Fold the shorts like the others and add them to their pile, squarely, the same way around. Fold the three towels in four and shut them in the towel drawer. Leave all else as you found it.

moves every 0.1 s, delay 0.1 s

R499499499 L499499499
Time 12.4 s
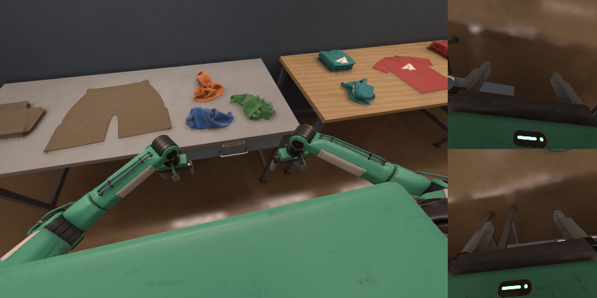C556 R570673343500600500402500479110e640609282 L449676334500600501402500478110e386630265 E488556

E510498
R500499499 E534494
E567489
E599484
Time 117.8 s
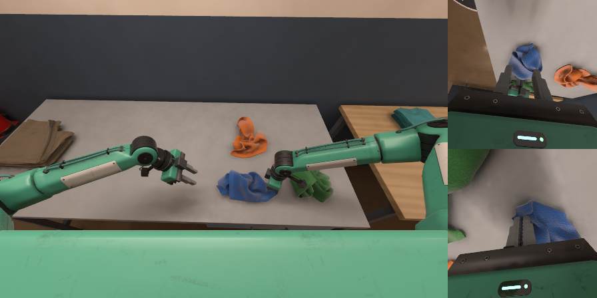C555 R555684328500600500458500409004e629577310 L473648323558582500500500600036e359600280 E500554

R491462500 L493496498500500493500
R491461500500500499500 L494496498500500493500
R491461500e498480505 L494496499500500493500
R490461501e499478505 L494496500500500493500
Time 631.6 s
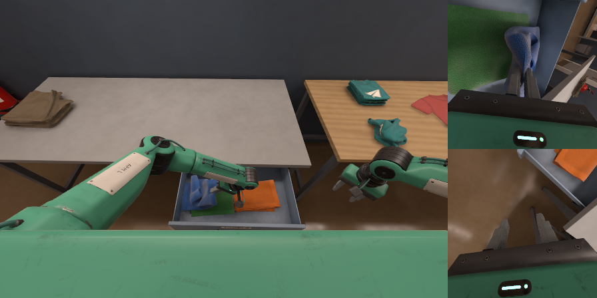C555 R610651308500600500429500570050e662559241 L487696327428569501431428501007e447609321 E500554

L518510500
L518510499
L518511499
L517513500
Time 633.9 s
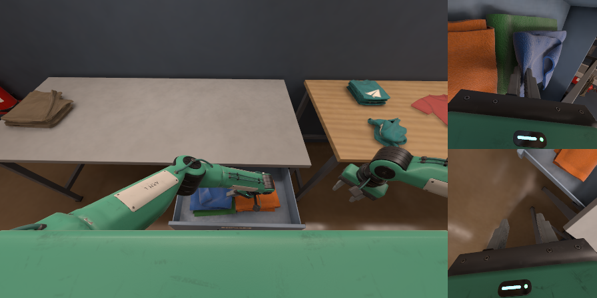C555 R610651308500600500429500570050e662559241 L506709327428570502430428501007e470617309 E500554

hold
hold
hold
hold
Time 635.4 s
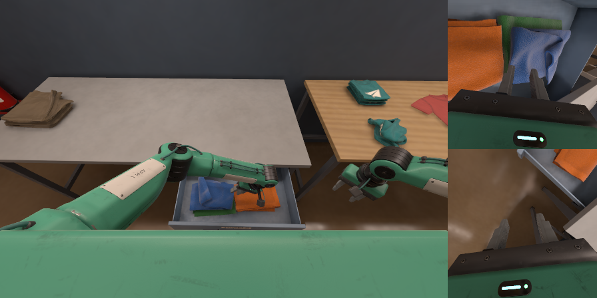C555 R610651308500600500429500570050e662559241 L513696327447585501415447507027e458610318 E500554

L491482499493511490500
L489485498492512491500
L490490499493512493500
L491495500494514495500
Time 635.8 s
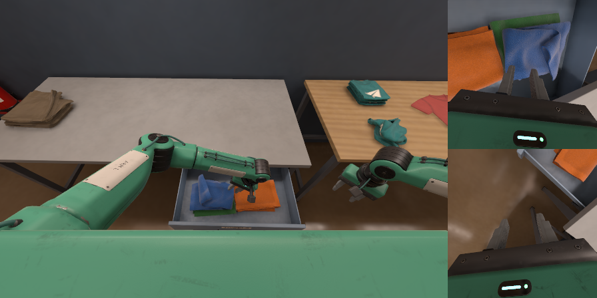C555 R610651308500600500429500570050e663559241 L510690327459591501412460527027e446606323 E500554

L492497501494515496500e488491506
L492498501494515496500
L492498501494515497500
L492498501494515497500
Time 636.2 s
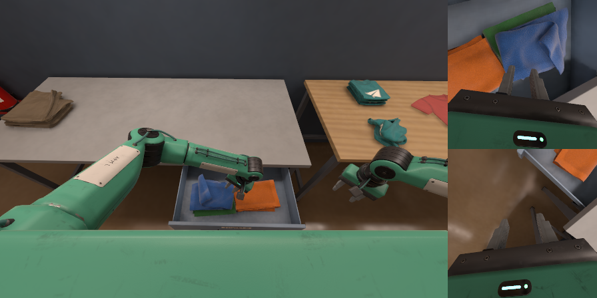C555 R610651308500600500429500570050e662559241 L507689328464593501418467547027e441603325 E500554

L492499501495515496500
L492499501495515496500
L493498501495515497500
L493498501494515497500
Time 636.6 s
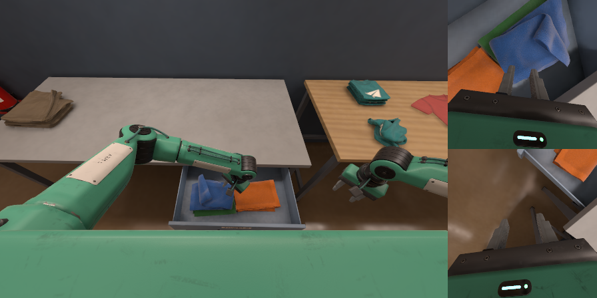C555 R610651308500600500429500570050e663559241 L504689329470595502431477569027e435601326 E500554

L494499501494516496500e491492503
L493500502495516496500
L494499501495515497500
L494500500495515497500
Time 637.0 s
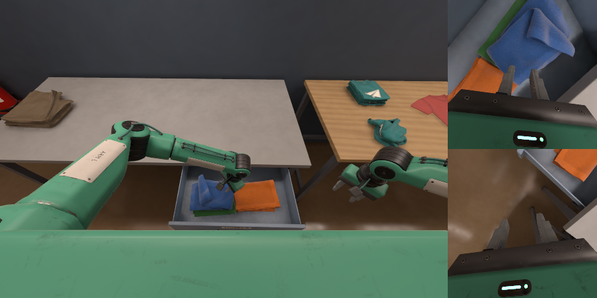C555 R610652308500600500429500570050e663559241 L501689330475597500448486585027e430598327 E500554

L494501501496516497500
L495502501497516498500
L495503500497516498500
L495504500496516498500
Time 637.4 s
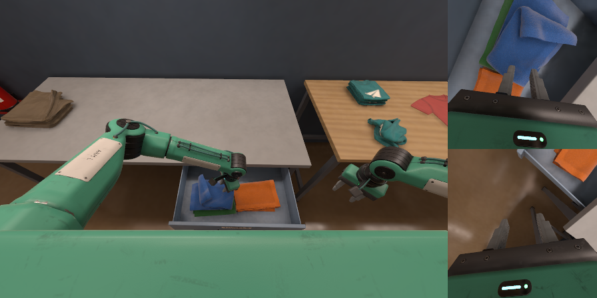C555 R610652308500600500429500570050e663559241 L499690330478598501470492595027e427597327 E500554

L495505500496516498500
L495506501497516498500e498496502
L496506501497516497500
L497506500497515497500
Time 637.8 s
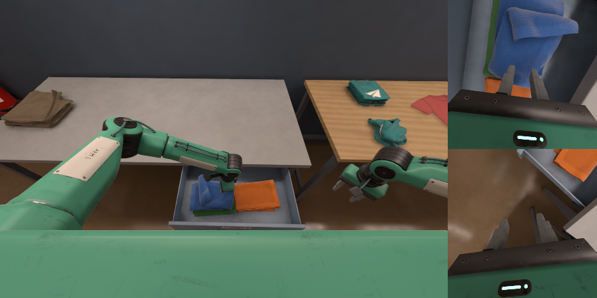C555 R610651308500600500429500570050e663559241 L498692331481598501493498600027e426595328 E500554

L497504499498509499500
L498501499499503500500
hold
hold
L496499499501493499540
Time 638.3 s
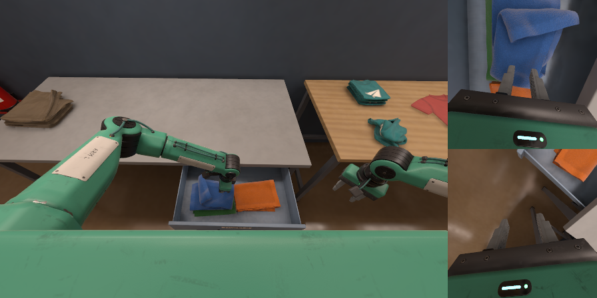C555 R610651308500600500429500570050e663559241 L497694331482598500502501600027e425595328 E500554

L492499499502486499540
L490499499503483498539
L491500498503483498500
L491500498502483498500
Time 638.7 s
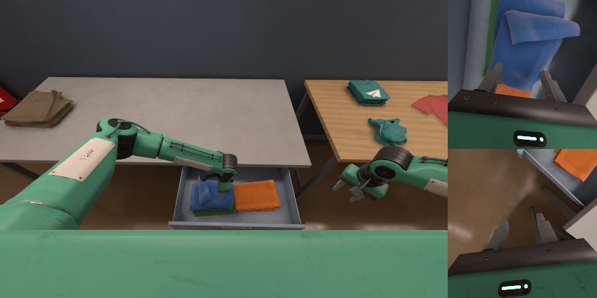C555 R610651308500600500429500570050e663559241 L495694331484599500485498599077e421596327 E500554

L491500498502483499500e490503496
L491500499502483499500e490501497
L491500499502484498500
L491500499503484498500
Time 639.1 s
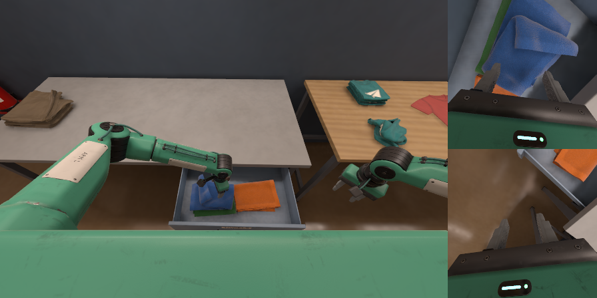C555 R610651308500600500429500570050e663559241 L491694331486599499461496592077e416598325 E500554

L491500499503483499500
L492501498502483499500
L492501498502483498500
L492500499503483498500
